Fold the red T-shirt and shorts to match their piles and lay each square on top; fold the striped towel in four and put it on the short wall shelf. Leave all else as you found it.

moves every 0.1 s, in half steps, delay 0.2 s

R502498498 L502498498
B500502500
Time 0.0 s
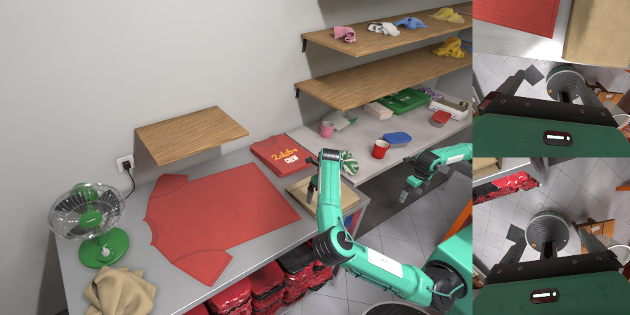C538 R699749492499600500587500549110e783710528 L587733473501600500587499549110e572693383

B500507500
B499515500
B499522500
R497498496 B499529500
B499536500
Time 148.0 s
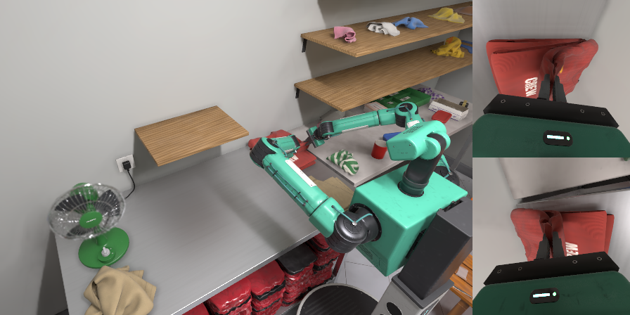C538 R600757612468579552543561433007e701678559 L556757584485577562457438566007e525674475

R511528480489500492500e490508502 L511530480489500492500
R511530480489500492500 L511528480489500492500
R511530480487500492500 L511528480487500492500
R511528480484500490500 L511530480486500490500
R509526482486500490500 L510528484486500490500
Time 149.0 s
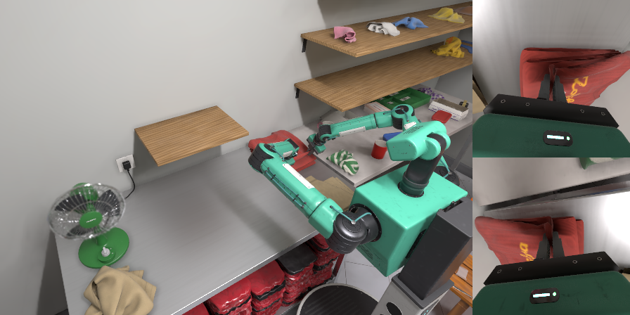C538 R604769604477591536549542424008e698681560 L560770576495588547451457576007e524682476

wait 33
R501504496
R503508493 L503506491
R506512489 L504510487
R508514487 L506512485498500500500
R508516485 L506514485
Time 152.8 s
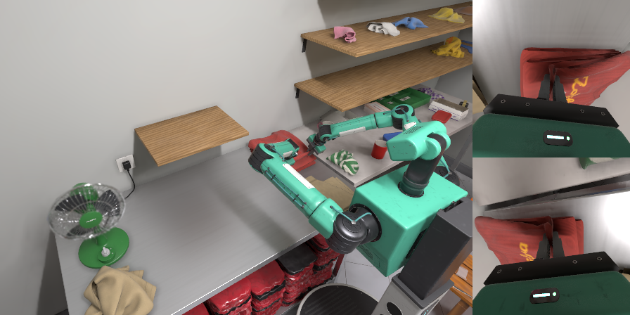C538 R605770604477590536549543424008e699682560 L561770576495588547451457576007e524682476

R507518483 L505516483e503504504
R507520483 L505518483
hold
R505518491
hold
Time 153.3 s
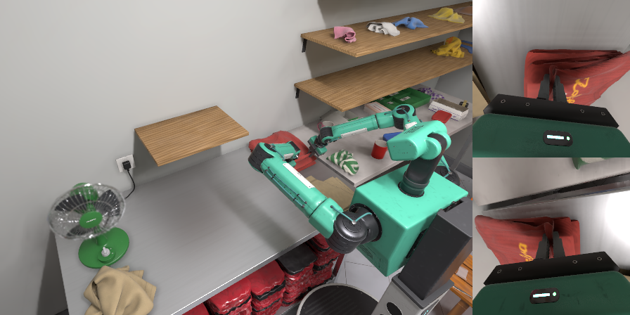C538 R606771602477590537548544424009e700681560 L562771574494588548451456575008e524681476

hold
R505512493 L503510493
R503506493 L503504491
R503502493 L501500492
R505500491 L501500494
R505500491 L503500493
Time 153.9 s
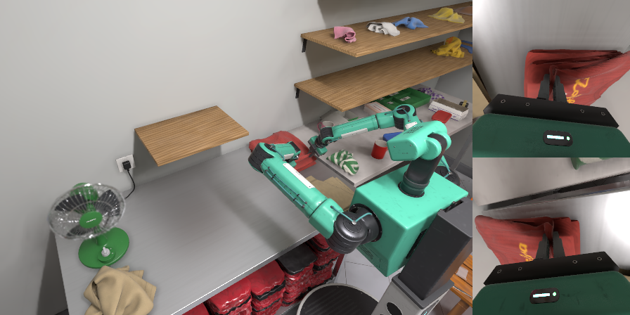C538 R606770602477590537548544424008e700681560 L562771573494588548451456575008e524680475

hold
hold
hold
hold
R501500496498500498503 L501500494496500499503
R501498494495500497513 L501496494493500497513
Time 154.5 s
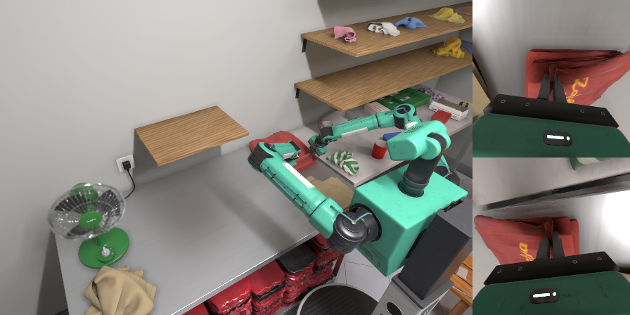C538 R606770601477590536549543424008e700681560 L562770573495588547451457576007e524680475

R503496493493500495500 L501492496495500495500
R501494496493500495511 L501492494493500495511
R503494493489500494500 L503492491489500494500
R506494489484500490506 L506494489484500490506
R510494484484500490500 L510496484484500490500
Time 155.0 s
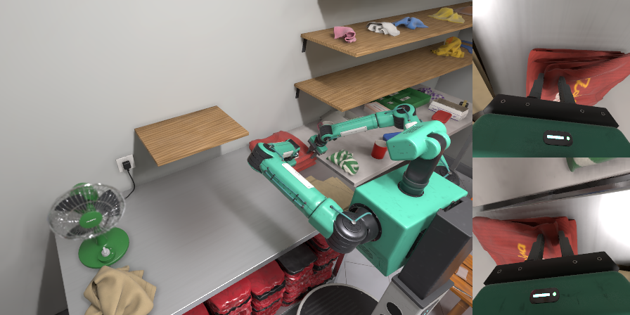C538 R606769600481593531550537422032e699681560 L562770572498591542450463578031e523681475

R511496480487500492500 L511494480489500492500
R514496475491500493500 L512496476491500493500
R516494473495500495500e500492498 L514496473
R514494473 L516496475496500499500
R514494473498500498506 L514494475498500498506
